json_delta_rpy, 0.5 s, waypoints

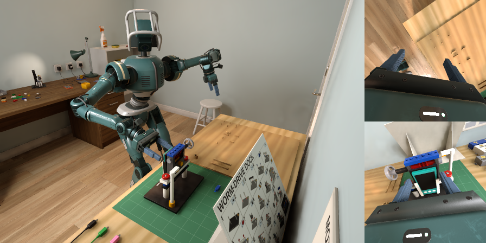R 682 -370 155, 92 26 -28, 27 -96 -1, 72. L 423 254 221, 17 29 -94, 86 -50 0, 100. Base. Camera 1258 -836 637, -65 63 -42, 69 72 3

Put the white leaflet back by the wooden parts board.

{"right": {"position": {"x": -121.9, "y": -33.2, "z": 84.9}}, "left": {"position": {"x": -0.3, "y": -0.1, "z": 0.3}}, "base": {"forward": 0.2, "left": 0.0, "turn_left": 0.0}}
